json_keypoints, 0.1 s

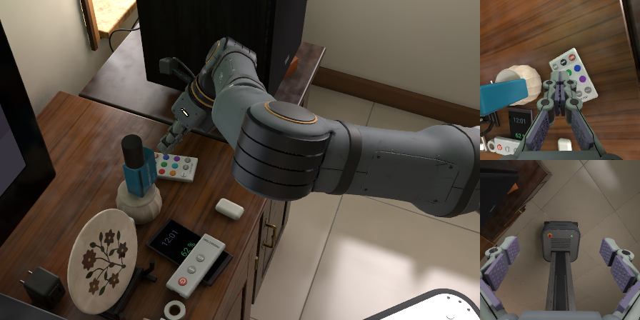R 606 23 291, 0 0 -100, 0 -100 0, 106. L 470 533 72, 19 46 -87, 50 -80 -32, 0. Camera -200 702 860, 57 -27 -77, -40 -92 3
{"right": {"points": [605.9, 22.9, 411.1, 605.5, 85.6, 291.0, 605.6, -40.3, 291.2]}, "left": {"points": [447.3, 477.3, 175.7, 474.9, 524.8, 68.6, 464.9, 540.9, 75.0]}}

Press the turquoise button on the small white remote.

{"right": {"points": [605.8, 22.7, 411.0, 605.6, 85.6, 290.9, 605.7, -40.4, 291.0]}, "left": {"points": [447.1, 476.8, 175.7, 474.6, 524.3, 68.6, 464.6, 540.4, 75.0]}}
